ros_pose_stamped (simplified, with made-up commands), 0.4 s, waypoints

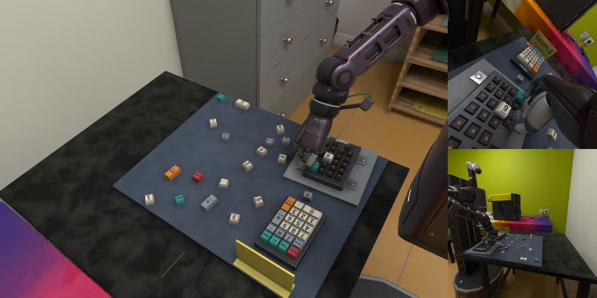R 310 -185 54, 1 -13 -99, -1 99 -13, 14, tips 14 19 91, 15 56 86, 5 36 62, -8 34 56, -18 33 50. Base. Camera 152 352 665, 43 -54 -72, -82 -56 -6
pose: {position: {x: 0.3104, y: -0.1854, z: 0.0539}, orientation: {x: -0.005, y: 0.998, z: -0.063, w: 0.005}}
gripper: {position: 0.0140}
thumb: {thumb_x: 0.0141, thumb_y: 0.0194, thumb_z: 0.0907}
index: {index_x: 0.0152, index_y: 0.0557, index_z: 0.0860}
middle: {middle_x: 0.0053, middle_y: 0.0364, middle_z: 0.0624}
ring: {ring_x: -0.0080, ring_y: 0.0336, ring_z: 0.0558}
little: {little_x: -0.0178, little_y: 0.0327, little_z: 0.0501}
base: {forward: 0.0000, left: 0.0000, turn_left: 0.000}

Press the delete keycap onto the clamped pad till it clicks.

pose: {position: {x: 0.3082, y: -0.1893, z: 0.0499}, orientation: {x: -0.006, y: 0.998, z: -0.069, w: 0.000}}
gripper: {position: 0.0181}
thumb: {thumb_x: 0.0141, thumb_y: 0.0195, thumb_z: 0.0908}
index: {index_x: 0.0131, index_y: 0.0641, index_z: 0.0963}
middle: {middle_x: 0.0053, middle_y: 0.0364, middle_z: 0.0625}
little: {little_x: -0.0173, little_y: 0.0326, little_z: 0.0495}
base: {forward: 0.0004, left: 0.0004, turn_left: 0.000}
